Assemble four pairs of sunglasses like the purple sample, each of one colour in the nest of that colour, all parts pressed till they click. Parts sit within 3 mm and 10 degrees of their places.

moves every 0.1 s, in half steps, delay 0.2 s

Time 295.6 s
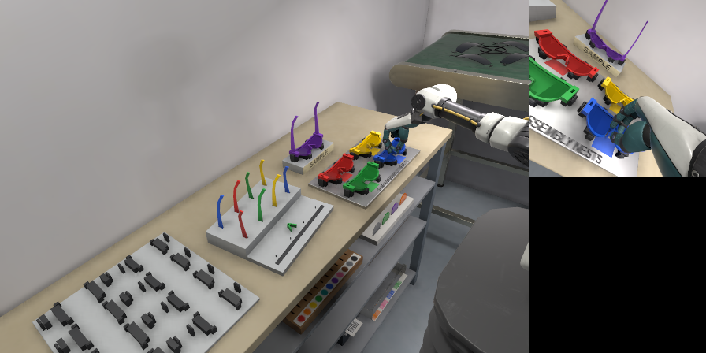C534 R597666516500600500426500567001t515540624i524558625m506554625r490542559l478541553e642612425

hold
Rt500504498m500499499
Rt500499500i500500499m501503500r500499503l501499502
Rt500493500i500504500m501507500r500499504l501498503
Rt500491500i500505500m501508500r500500504l500499503
Rt500491501m500507501r500500503
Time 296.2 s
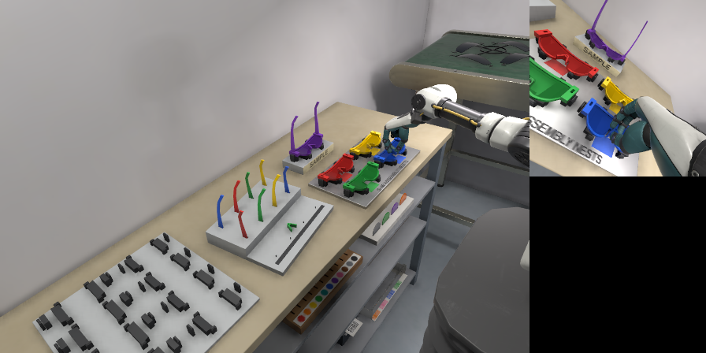C534 R597666516500600500426500567003t515539624i524559625m506555624r490542560l479540555e642612425

Rt499493500l500500502
Rt500497500m500501500r500500502
Rt500500499r500499501l500500502
R499494497t500502500r500499501
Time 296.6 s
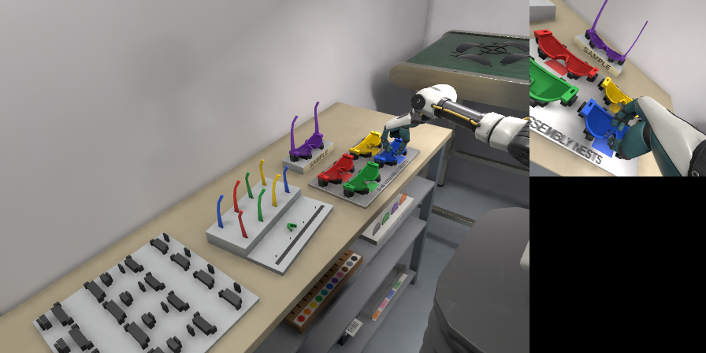C534 R597666516500600500426500567019t515530624i524563625m506563625r490541564l479539558e642612425

R499488497r500499501l500500501
R501480498
R502474497
R500476496
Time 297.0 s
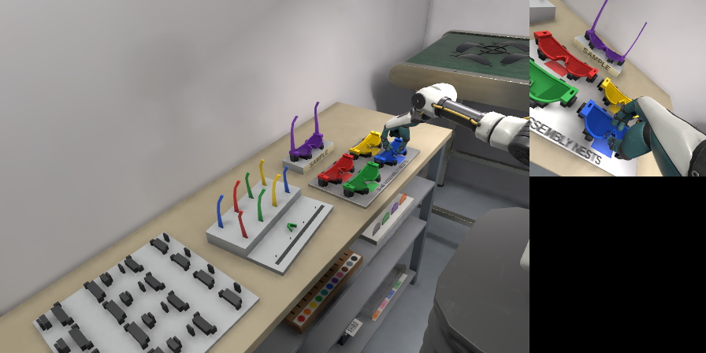C534 R597664516500600500426500567017t515531624i524563625m507563625r490540566l478539559e642612426

hold
R499494497
hold
hold
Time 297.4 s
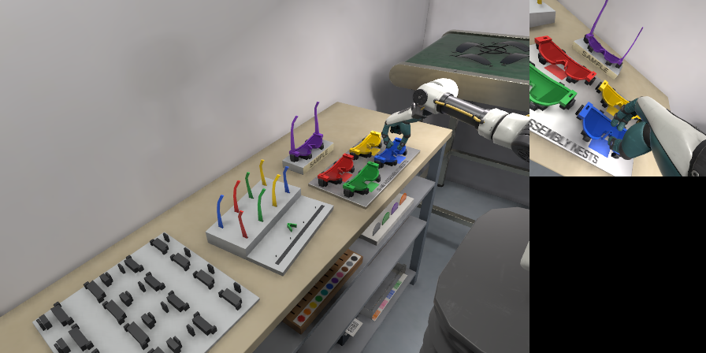C534 R597661516500600500426500567017t515531624i524563625m507563625r490540566l478539559e644611426

hold
R487496511
R474498520500498500500
R477504515
R490512506
R502516501
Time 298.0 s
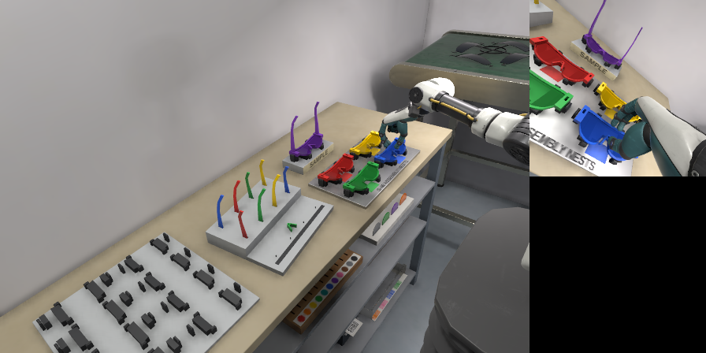C534 R594661519500600500426500567017t515531624i524563625m507563625r490540566l478539559e639611428

R508516498
R512524495
R511532497
Rt498497501
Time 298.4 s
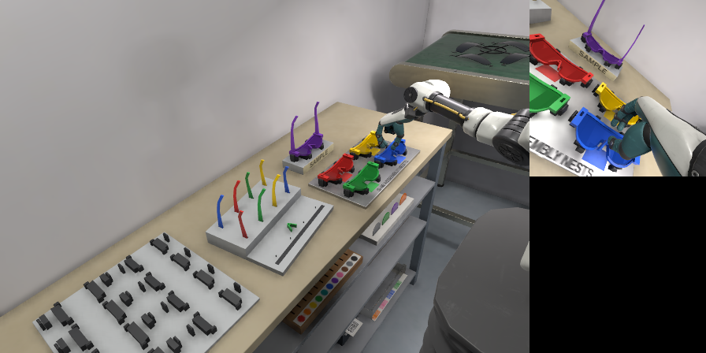C534 R594663520500600500425500567016t516532624i524563625m507563625r490540566l478539559e635610429

Rt496495502
R502528497t495493502
hold
Rt493492502
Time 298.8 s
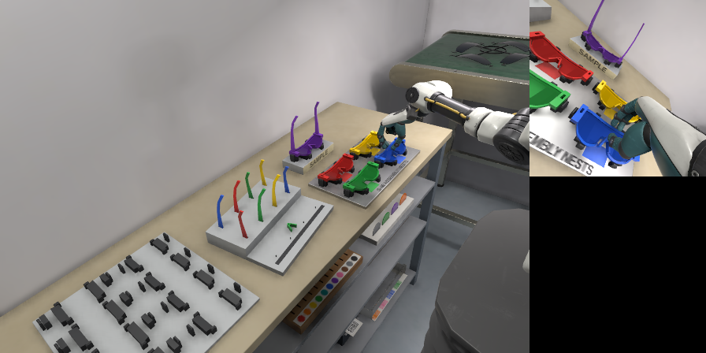C534 R595664520500600501425499567013t518535623i524563625m507563625r490540566l478539559e635610429

Rt493491502
R503526495t492491502
R499516495t492490502
R494504494t491490502
R495494497t492490502
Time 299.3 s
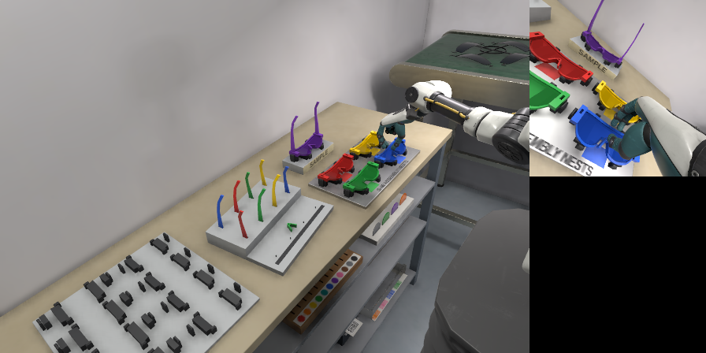C534 R594664520499600500425499567014t518534623i524563625m507563625r490540566l478539559e635610429

R498486499t493491502
R510482506t495492502
R516482512t499497501
R512486507t505505499
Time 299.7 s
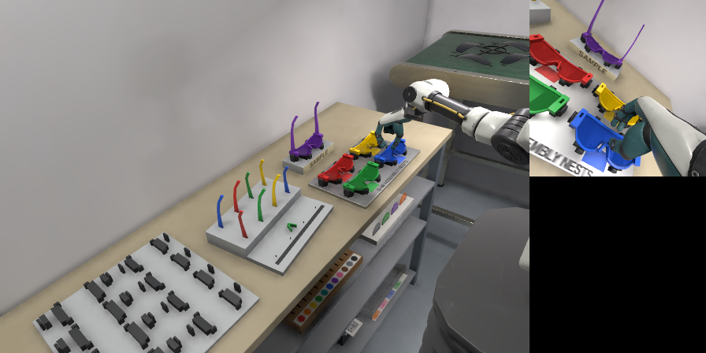C534 R593663521500600499425500567021t511527625i524563625m507563625r490540566l478539559e635610429

Rt506507498
hold
hold
Rt501501500
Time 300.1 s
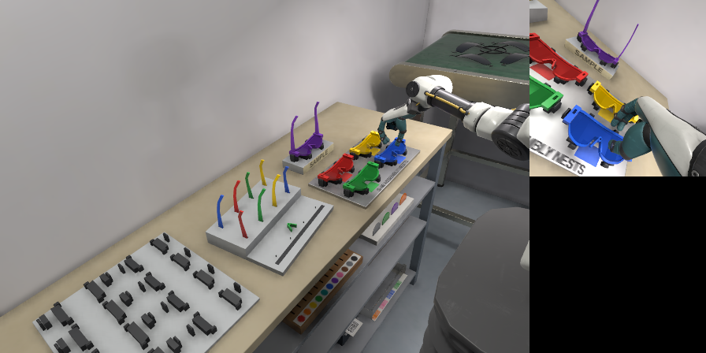C534 R596661523500600500425500567020t513528625i524563625m507563625r490540566l478539559e635608431

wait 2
R499468497t500499500i500501500m500502500
R496436495
R487408487
R471398474500502500500t500499500
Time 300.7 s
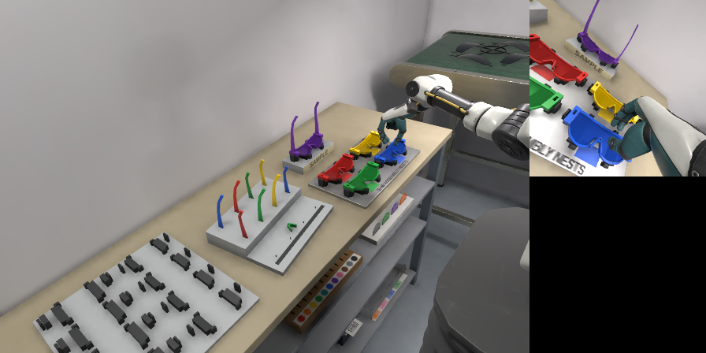C534 R596659523500600500425500567018t515531624i524563625m507563625r490540566l478539559e636608431

R449406456
R428426441500502500500
R413454432500502500500
R404478427500504500500
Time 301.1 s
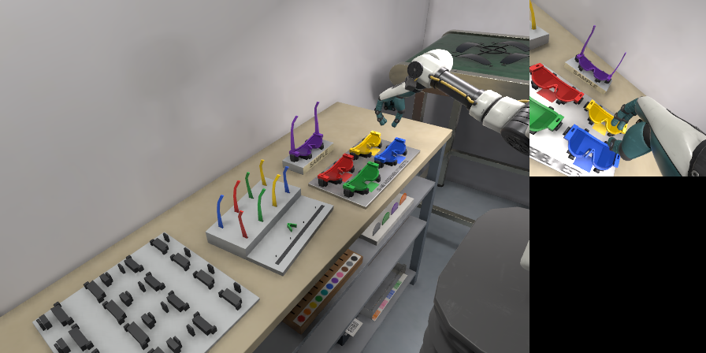C534 R589640518500600500426500567020t515529624i524564625m507565625r490540566l478539559e640607431

R402492426
R401496425498504499500
R401496425
R402496423500502500500
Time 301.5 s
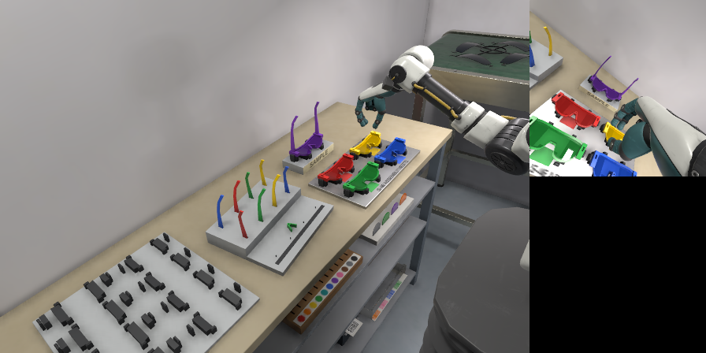C534 R569634503500600501428499569020t515529624i524564625m507565625r490540566l478539559e628615425

R402496423500504500500
R402496423500504500500
R406498428
R413498432500502500500
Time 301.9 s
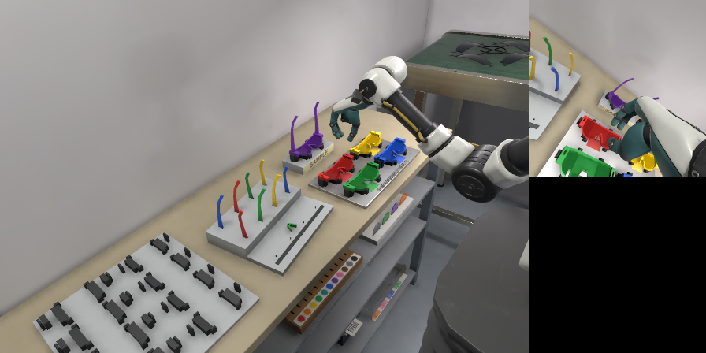C534 R548634487500600500430500571020t515529624i524564625m507565625r490540566l478539559e606622413

R430496445
R454498461500502500500
R477496480
R493496491
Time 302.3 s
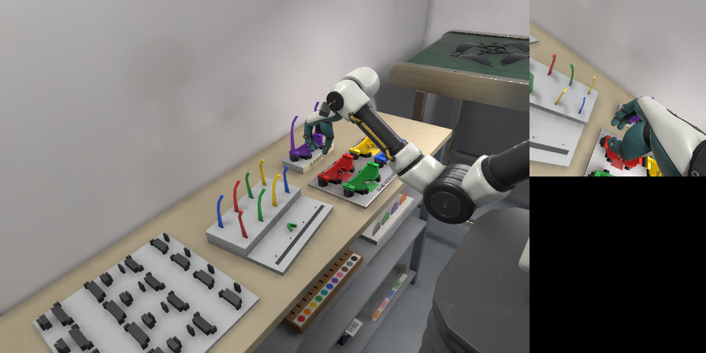C534 R529634473500600500431500572020t515529624i524564625m507565625r490540566l478539559e587622400

hold
hold
R499496497 B499501501
B495506507
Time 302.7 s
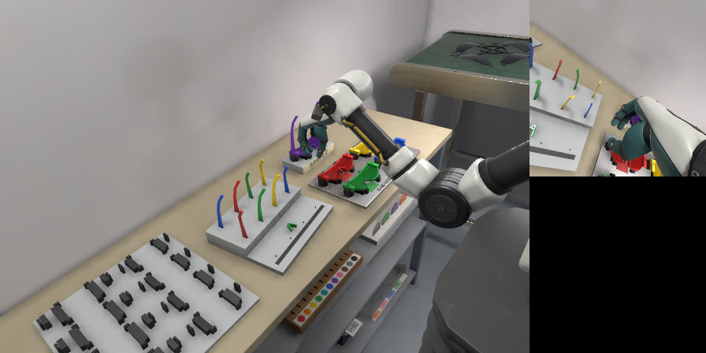C534 R526634470500600500432500573020t515529624i524564625m507565625r490540566l478539559e585622397

B488516518
B481525528
B476530533
B476530533
